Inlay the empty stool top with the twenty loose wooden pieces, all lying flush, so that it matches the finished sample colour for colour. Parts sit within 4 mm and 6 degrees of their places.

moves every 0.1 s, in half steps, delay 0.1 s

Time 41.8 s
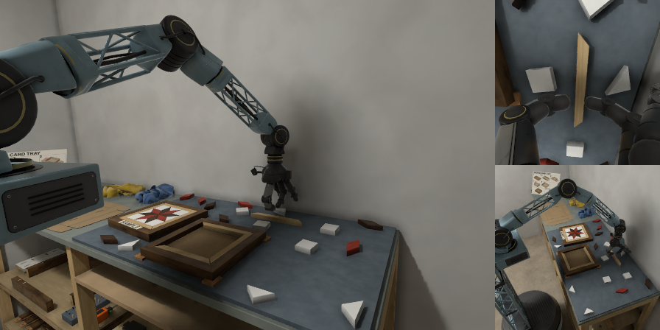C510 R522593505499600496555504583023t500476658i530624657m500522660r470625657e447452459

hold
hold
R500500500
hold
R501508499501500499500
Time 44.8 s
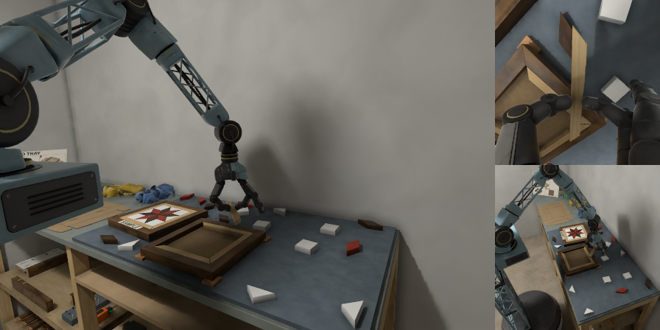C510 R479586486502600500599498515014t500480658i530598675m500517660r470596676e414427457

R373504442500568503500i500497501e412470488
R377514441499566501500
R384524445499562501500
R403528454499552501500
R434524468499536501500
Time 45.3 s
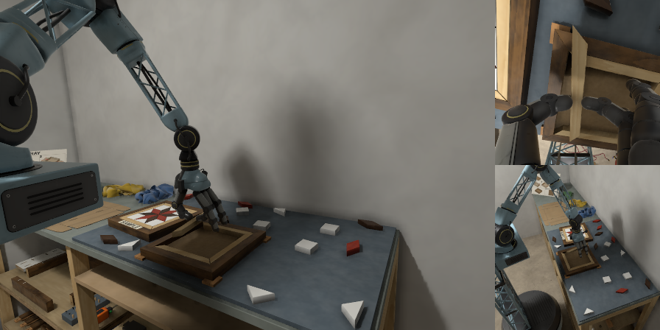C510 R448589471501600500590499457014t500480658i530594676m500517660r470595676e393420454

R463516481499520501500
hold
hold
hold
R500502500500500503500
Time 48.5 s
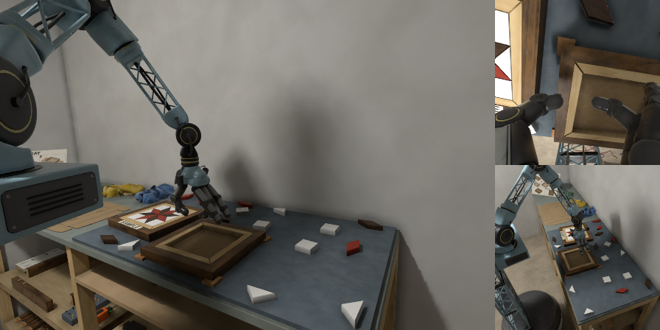C510 R451586481500600499591500458049t500463661i530619662m500535663r470621661e389423456

R585500608501468499500i500502498r500502498
R586500610501468499500
R586504610503470497500i500502498
R585510608503470497500i500504496
R582524603503470497500e564582531
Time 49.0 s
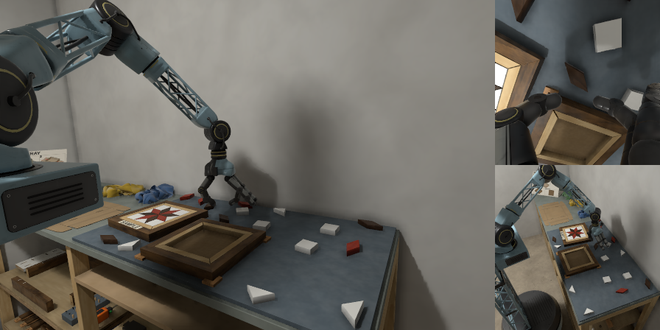C510 R473586510501600498599498485053t500461662i530621660m500537664r470624657e400439465

R576536594503472497500e564586528
R557538571504480498500i500503497e554574521
R537528546504488498500
R516516521503494500500
hold
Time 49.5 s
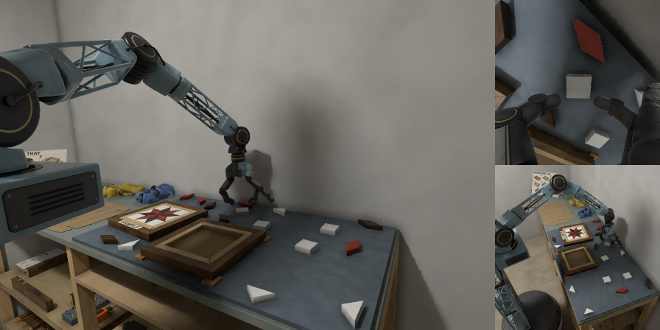C510 R489594530503600498600497506053t500461662i530621660m500537664r470624657e413458471

R500502500503500500500i500503497
hold
hold
R499514501i500503497
R500528500
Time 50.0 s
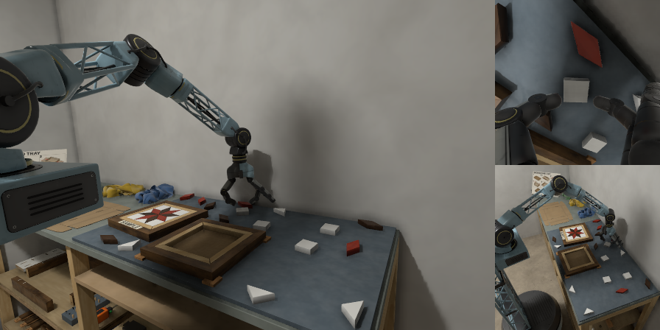C510 R490594531503600499600497507053t500461662i530620661m500537664r470624657e414459472

R499534499i500503497
R500528500t500502497i500506495m500498497
R500518500t500505496m500495496
R501512499
Rm500496498
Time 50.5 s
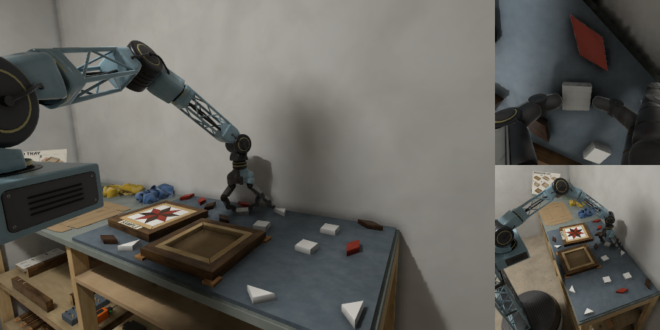C510 R490601531503600499600497507049t500463660i530622660m500535662r470624657e416463473

Rm500496500
Rt500501500m500495500
Rt500497502m500499500
Rt500501501i500499501m500496498r500498502
Rt500503500i500495504m500493497r500494505
R500496500t500502500i500494505m500497499r500493506
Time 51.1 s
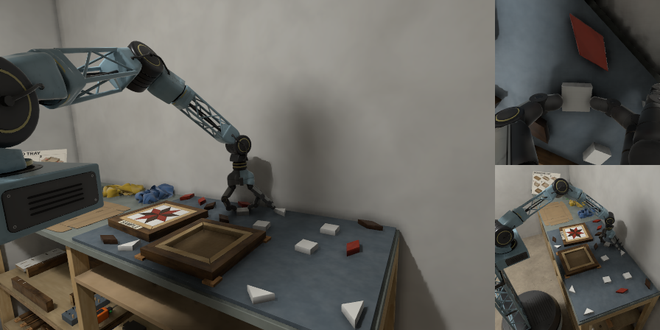C510 R490602531503600499600497507043t500464658i530624658m500530660r470624658e416464473

R500466500t500503498i500495504m500496499r500492506
R499436499t500504498i500494505m500495499r500492506
R493430487500494500500i500493505m500494498r500492506
R481446471500486500500t500505498m500493498r500493505
R463464440500470500500i500496503m500492497r500492505e471424475
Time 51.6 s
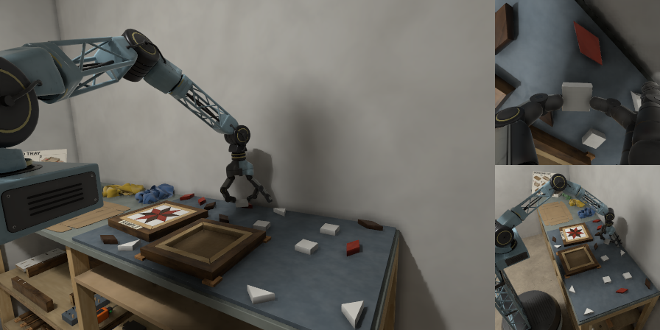C510 R489590530503600500599497510042t500465658i530614666m500530660r470612667e414456471

R447474411500456500500i500494504m500491497
R435484388499446499500t500506497i500493504m500490496r500494504
R429494383497442500500t500507497i500495503r500493503
R426502380497442500500i500494503m500489496r500494503
R428506379499442501500i500493504r500495503e514422447
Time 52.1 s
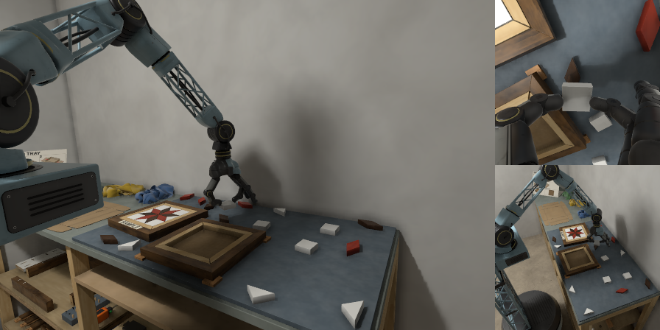C510 R474586505503600501586497551042t500465658i530606671m500530660r470601673e409432460

R432516383499444501500r500496502e527436451
R438526391497448500500i500494503r500496502
R453526419497462500500
R469518448499476501500
R487510476497488503500i500497501r500498501
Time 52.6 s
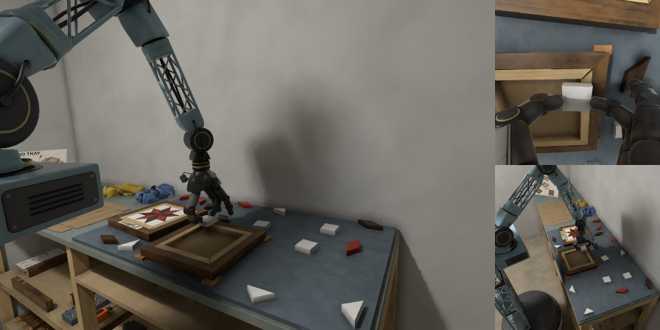C510 R458591479503600503557496582042t500465658i530597675m500530660r470596676e417417448

hold
hold
hold
R500500500
R499504499
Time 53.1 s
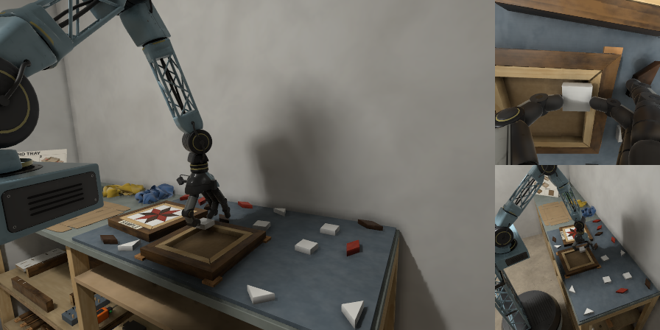C510 R457592477502600501554498584042t500465658i530595676m500530660r470595676e419416448

R497508497
R498510496
R499510499
R500510500
R500510500
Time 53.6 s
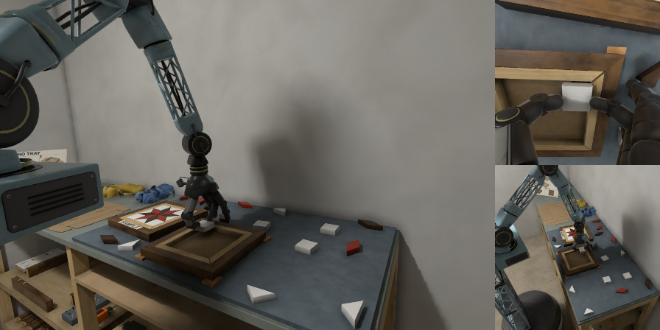C510 R457594477502600501554498584042t500465658i530595676m500530660r470595676e420418448

R500508500
R499508501
R499508501
R500510503t500506497m500490496
R501508501t500503499m500496499
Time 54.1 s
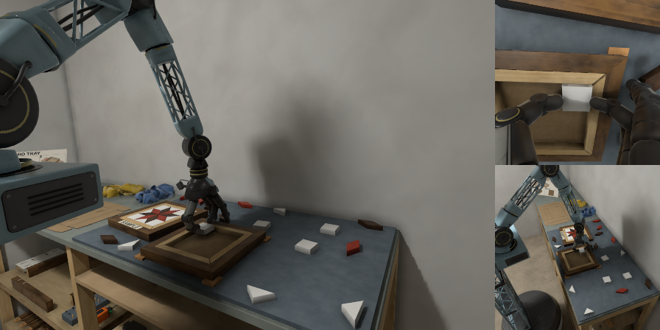C510 R457596477502600501554498584042t500465658i530595676m500530660r470595676e421419450

Rt500500501m500501500
hold
Rt500499502
Rt500498502i500507497m500504500r500507497
Rt500498501i500518490m500504501r500517491
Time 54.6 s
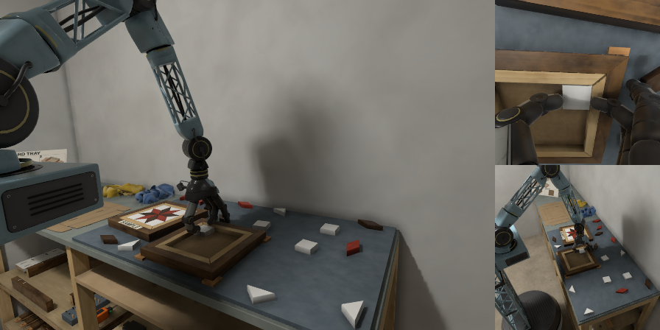C510 R457597477502600501554498584044t500464659i530595676m500531660r470595676e422420450

Rt500499499i500520488m500502500r500517490
R500484500t500497503i500518488m500504504r500516490
R501466501500502500500t500498501i500513490r500514490
R516452504500514500500i500510493r500512491
R534454508500528500500i500506495r500507494
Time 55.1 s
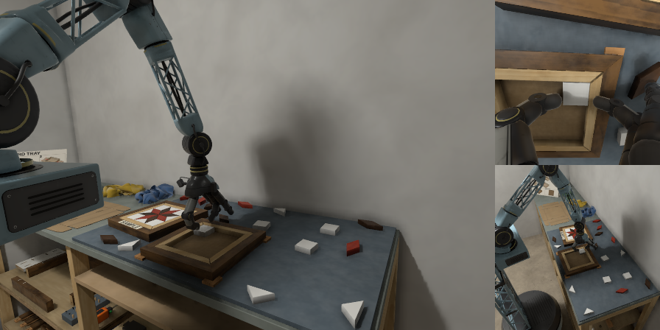C510 R457593477502600502555498584053t500461661i530620661m500537664r470619662e420418449

R564464517500550500500
R585480523500568500500t500500501r500502498
R601492527500580500500i500501499e490546540
R605498528500584500500
R607502527500584500500r500502498
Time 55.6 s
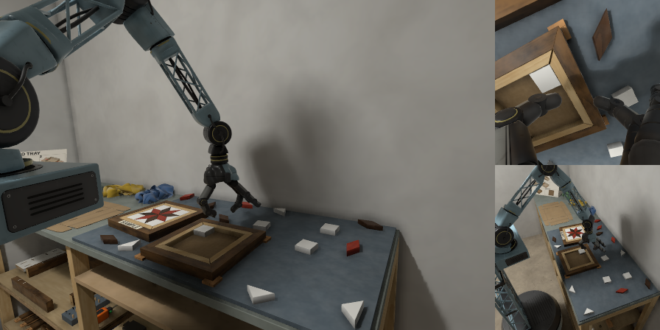C510 R477586482502600501591498542053t500461662i530624657m500538665r470623659e416420451

R607508527500584500500r500503497
R604522527500582500500
R598536524500576497500
R575538516500560497500e525578532
R550530511501540499500r500504496e519556521
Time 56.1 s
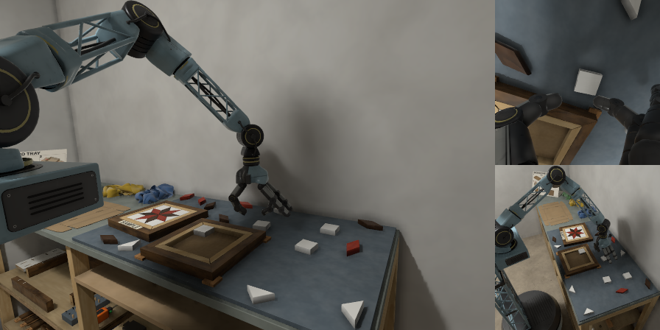C510 R503591489502600498596497471053t500461662i530625657m500538665r470622659e421440463

R524516506501520499500
R509506503
hold
hold
R500514500501500499500
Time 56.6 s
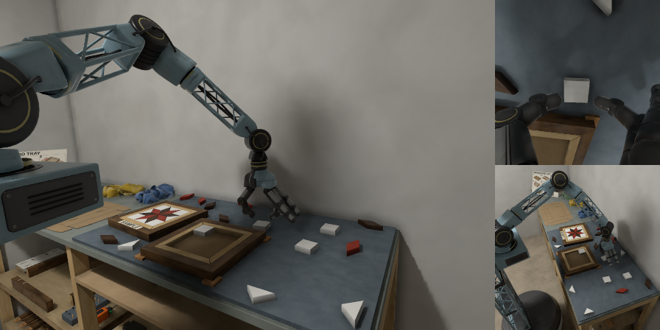C510 R508594490502600498591497459053t500461662i530625657m500538665r470622659e424448466

R500528500
R501534499
R501528499t500501497m500498497r500503498
R499520499t500504496m500495496
R497512500t500504496m500495496
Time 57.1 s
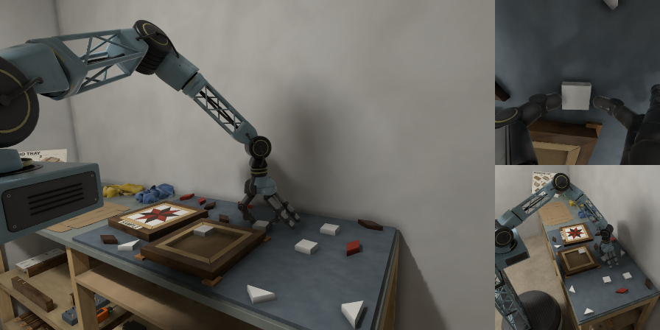C510 R508601490503600498591497459051t500462661i530625657m500536663r470623658e425451467

Rm500496498
R500500500m500497499
Rt500501500m500495500
Rt500502501m500499500
Rt500500501i500499501m500496498r500499501
Rt500501501i500495504m500495498r500494505
R500496500t500504498i500494505m500493498r500493506
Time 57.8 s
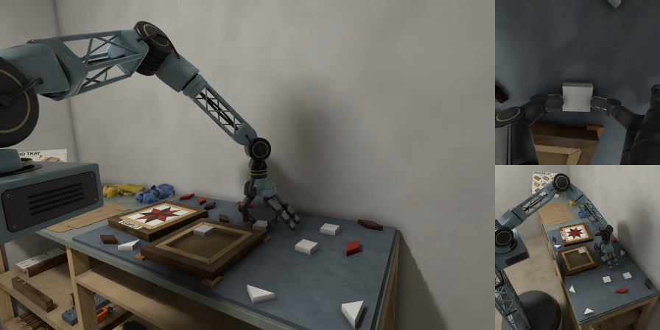C510 R508601490503600498591497459043t500465658i530624657m500531660r470624657e426452467

R500468500i500494505m500493498r500492506
R499438499t500505498i500494505m500492498r500492506
R493432490t500505498i500493505r500492506
R484450476500504500500t500506498i500492506m500490497r500493505e476460488
R466470454499508501500t500506497i500492505r500492505e471458487
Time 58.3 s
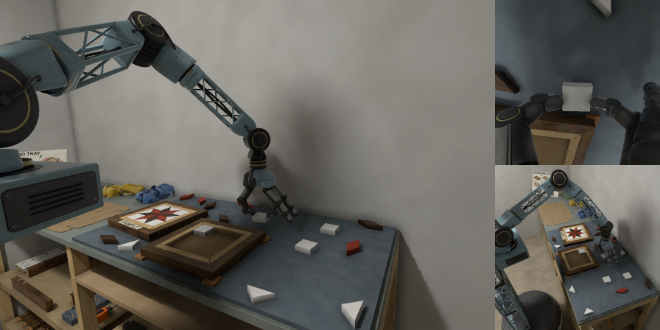C510 R507592490503600499591497459042t500465658i530616664m500531661r470613666e423445464

R447480433499510501500t500507497i500492505m500489496r500493504e467450482
R436488420500510500500i500492505m500488496r500493504e468444478
R431500413500510500500t500508497i500493504m500487495r500493504
R433514414497512500500i500492504m500486495r500493504
R439522420497512500500i500493504r500494503
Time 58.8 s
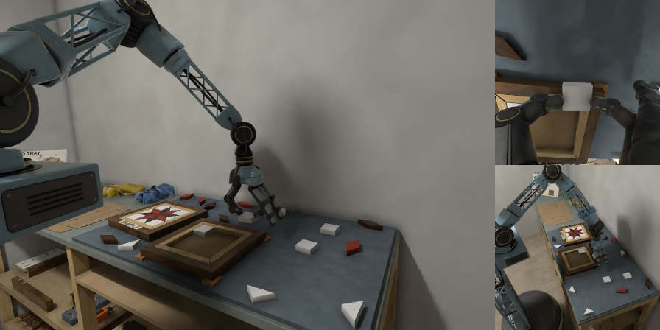C510 R494587473503600499587497452042t500465658i530604672m500531661r470603672e416432459

R455520440499508501500
R471516461499504501500i500496502r500496501
R488508480
R494504494
hold
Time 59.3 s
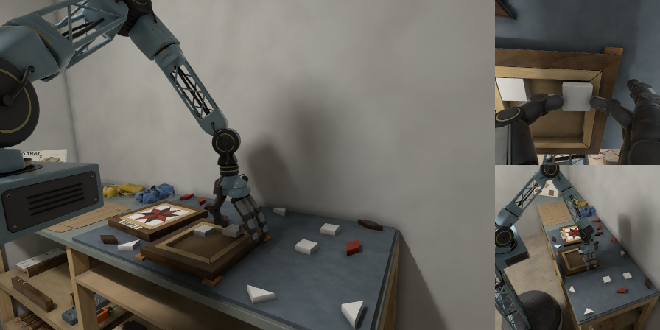C510 R483592459503600498584497446042t500465658i530596676m500530661r470595676e417427456

hold
hold
R499504501499502499500
R497508503
R497510503
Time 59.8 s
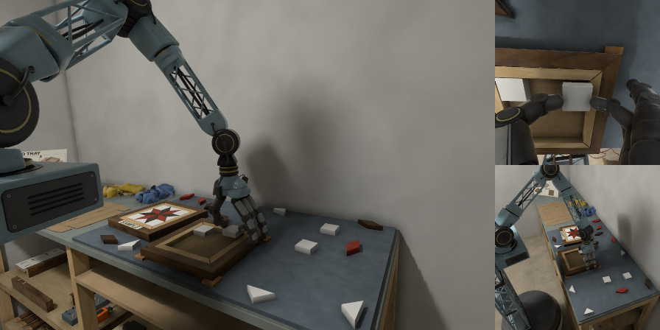C510 R483592459503600497584496446042t500465658i530595676m500530661r470595676e416427456

R499510501
R501510499e500510506
R500510500
R500510500
R503510500
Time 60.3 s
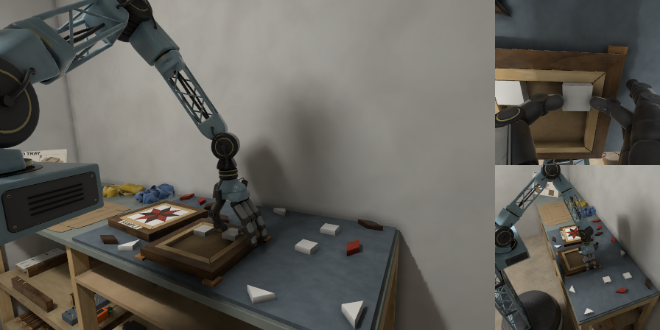C510 R483595460503600497584496446042t500465658i530595676m500530661r470595676e416430458

R504510498
R503510500t500507497i500499500m500489496r500500501
R500506500t500503499i500499500m500496499r500500501
R500504500t500500501i500501500m500501500r500499500
Rt500499502i500501500r500499500
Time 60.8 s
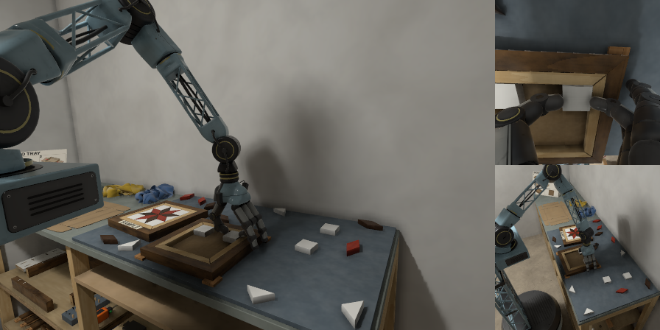C510 R483597459503600497584496446042t500465658i530594676m500531661r470595676e417431459

Rr500500499
Rt500498503m500502500
Rt500499501i500503498m500504500r500504498
R500498500t500500499m500503500
R500482500t500498503m500506501
R503462500t500499501i500508496m500505503r500508496
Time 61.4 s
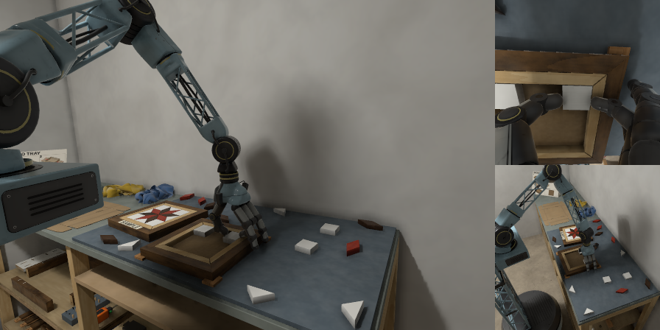C510 R483597459503600497584496446046t500463661i530597675m500533661r470597675e417431459

R524450504t500499500i500514492m500504504r500517491
R551452510t500499499i500516490r500517490
R590466519t500499500i500515490m500500501r500514491
R618480524i500511492r500512491e551538513
R638492526t500499500i500508494r500509493e568554515
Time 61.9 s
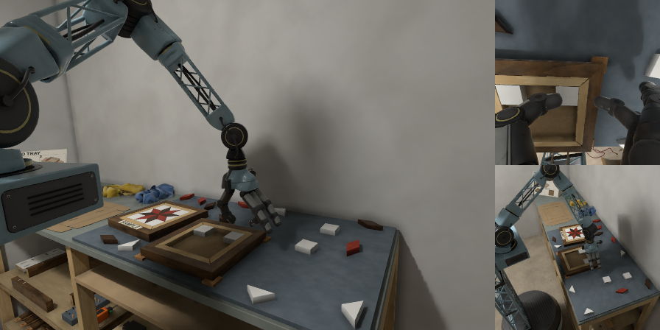C510 R493587462503600497584496446053t500462662i530614665m500538665r470615665e418428457

R642498528500502500500i500507495r500506495e581560511
R644500526e588564503
R644500526503502500500e589566499
R642504528e592572493
R642508527e594576488
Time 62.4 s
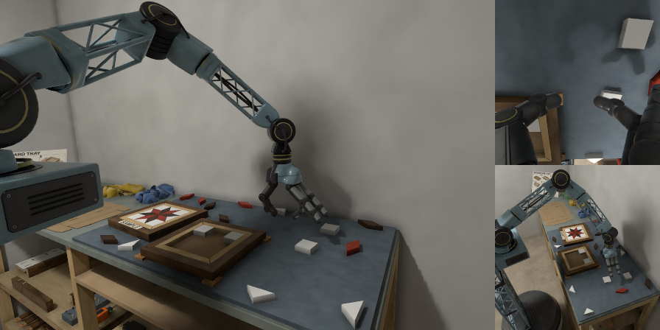C510 R529586468502600496583496445054t500461662i530625657m500538664r470624658e438444459

R638524526503502500500
R628536525
R598538519
R563530513
R528516508
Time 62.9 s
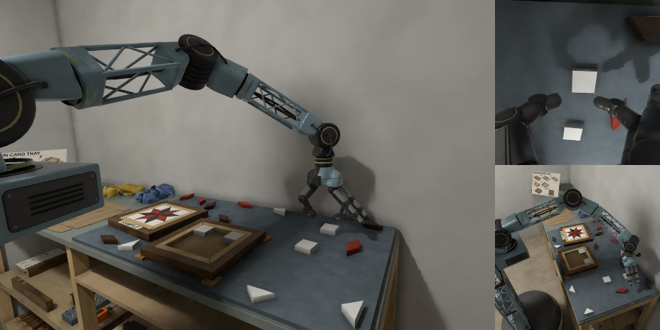C510 R562592475501600496583497444054t500461662i530625657m500538664r470624657e463467454

R510506504
hold
hold
hold
hold
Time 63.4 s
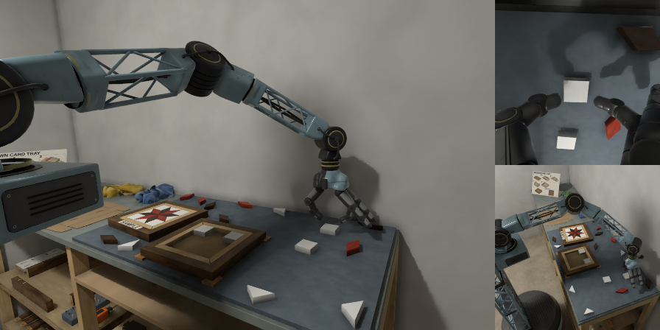C510 R566594476502600498583497444054t500461662i530625657m500538664r470624657e466470453

R500514500
R499528501
R500534500
R500528500t500502497m500498497
R500520497t500505496m500494496
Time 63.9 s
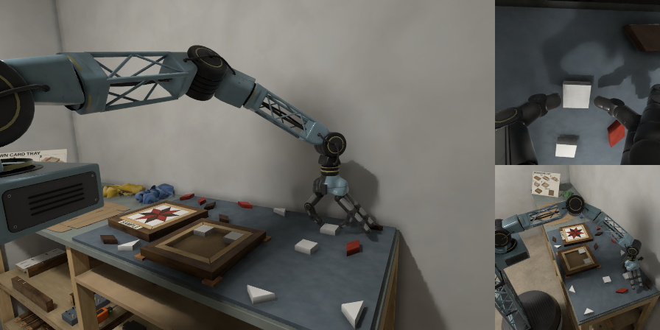C510 R566599476502600498583497444054t500461662i530625657m500538664r470624657e467473453

R499512499
R500504500m500495498
hold
Rt500501500m500499500
Rt500498503m500497499
Rt500500502i500497502m500495498r500496504
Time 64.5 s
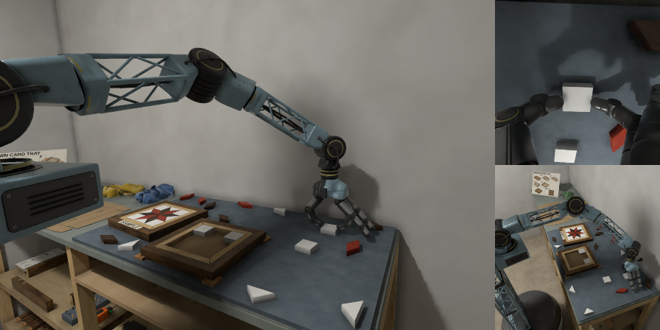C510 R566602476502600498583497444043t500465658i530625657m500532660r470624657e467475453

Ri500495504r500494505
R500494500t500503498i500494505m500496499r500494505
R500466500i500493506m500496499r500496504e490484504
R497438500t500504498i500492506m500495499r500494504
R486430495t500504498i500493505m500494498
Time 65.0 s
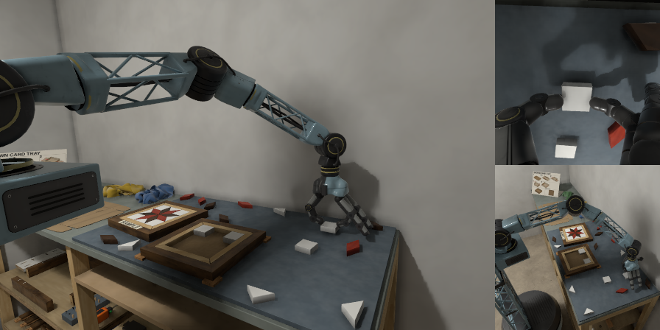C510 R566597476502600498583497444042t500465659i530617663m500530660r470619662e467473453

R466444487i500494504m500493498r500497502
R436464472t500505497i500493504m500492497r500502498
R403476460i500493504m500491497r500503498
R380486449t500506497i500493504m500490496e416416516
R370494445499498499500i500492504m500489496r500502499
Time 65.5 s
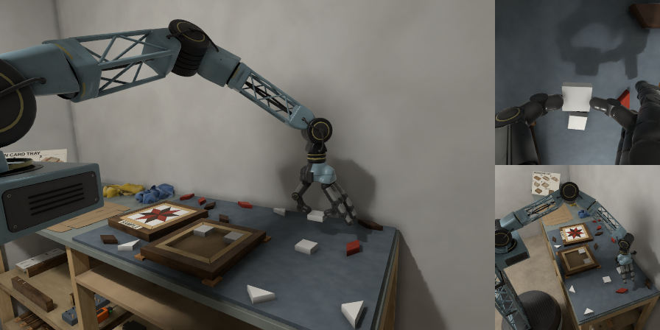C510 R551586469502600499583497444042t500465658i530606670m500530660r470609670e456456455

R368500444t500507497i500492504
R367500443i500493504r500499501
R367500443
R366500444497498503500e436438489
R368500444i500497501r500499501e439442486
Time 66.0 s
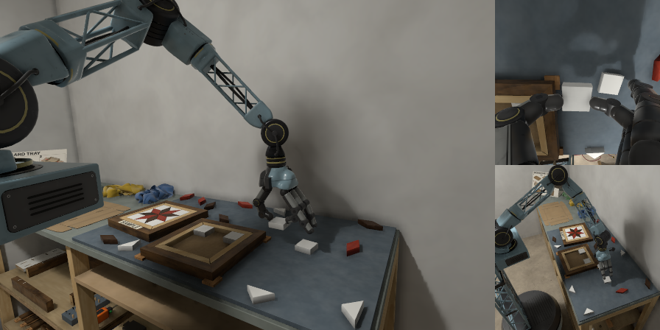C510 R517586455503600499583497444042t500465658i530597675m500530660r470609670e436434454

R367500443e447442480
R367502443e455442474
R370506442e464446471
R374518447499498501500e481458471
R384526451e499470475
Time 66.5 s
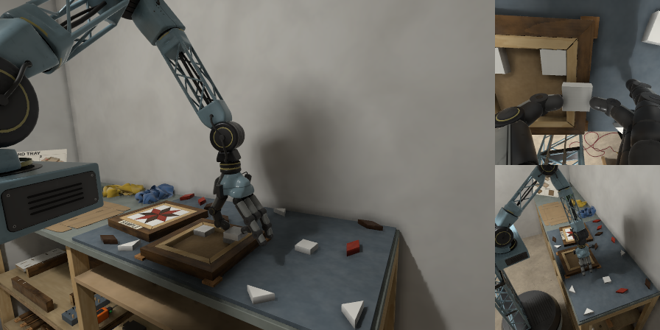C510 R483587440503600498584496445042t500465658i530594676m500530660r470608670e424418448

R416526461
R444520475
R476512488
hold
R499500499
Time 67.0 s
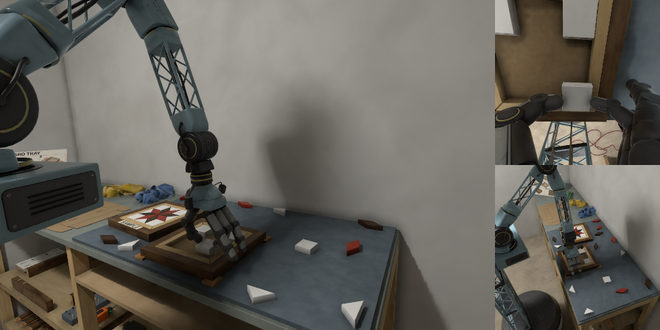C510 R467592433503600498584496446042t500465658i530594676m500530660r470608670e426413443

hold
R500500500
R499504501
R499510501500500503500
R499512501
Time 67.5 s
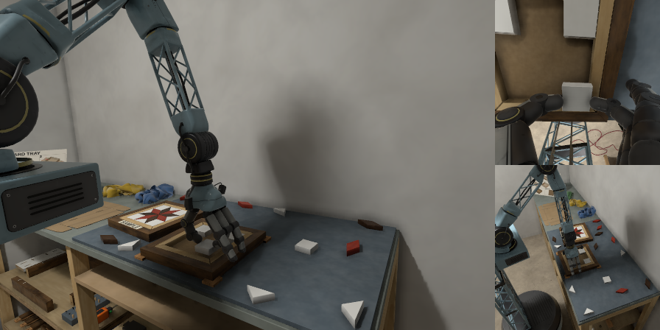C510 R466592433502600498584497446042t500465658i530594676m500530660r470608670e426414443

R500510500
R500510500
R500510500
R500510500
R501508499
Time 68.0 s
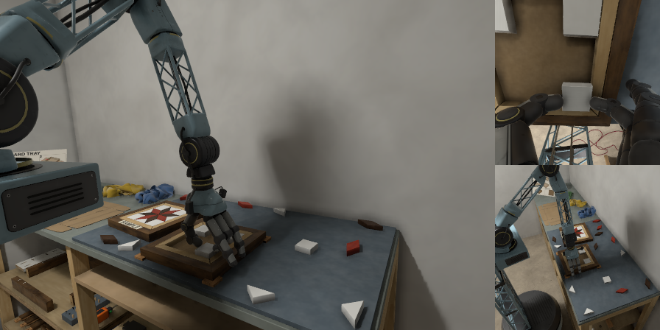C510 R466595433501600498584498446042t500465658i530594676m500530660r470608670e428416445

R500508497
R501510496m500490497
R500508497t500503499m500495499
R501506499t500500501m500500499
Rt500499502m500501500
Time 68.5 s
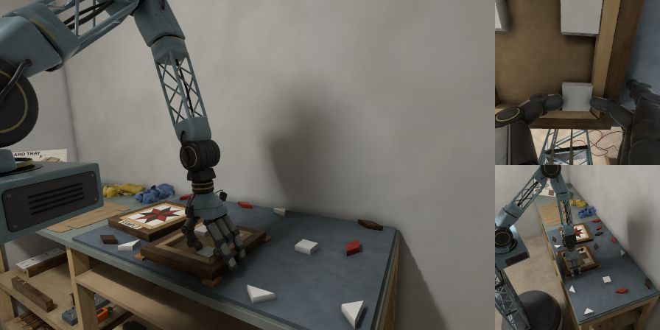C510 R466597433501600498584498446042t500465658i530594676m500530660r470608670e431418445

Rt500499501
Rt500499501m500502500
Rt500499502m500503500
Rt500499500i500517491m500500501r500508494
R500486500t500503498i500530481m500499501r500517487
R501464499t500505498i500527482
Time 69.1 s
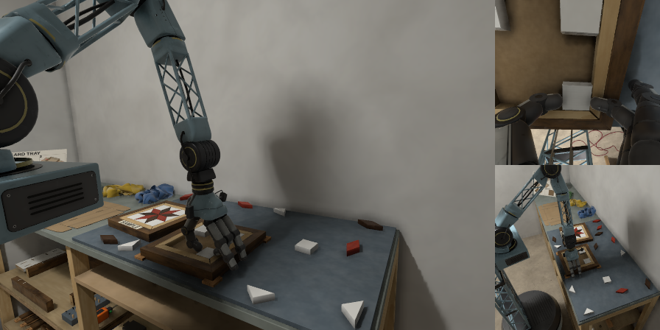C510 R466597432501600498584498446045t500463660i530603672m500531660r470612668e431418446

R515450490t500504498m500499500
R536450474t500503499
R565464452499502499500
R593478431e549498475
R610490419e573512476
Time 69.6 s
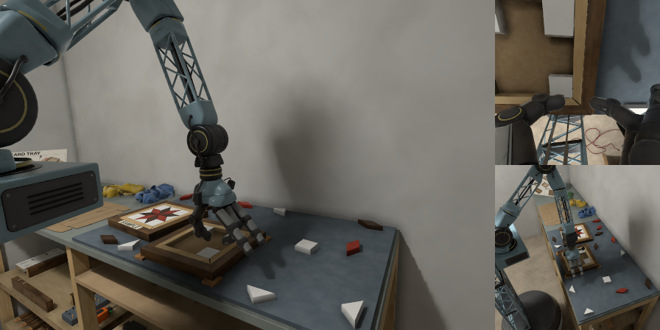C510 R476587426502600498584497445039t500468658i530624657m500530660r470625657e430411439

R617496415500502500500e583518474
R617500415e586524474
R617500415499502499500
R617500415
R617500415500504497500
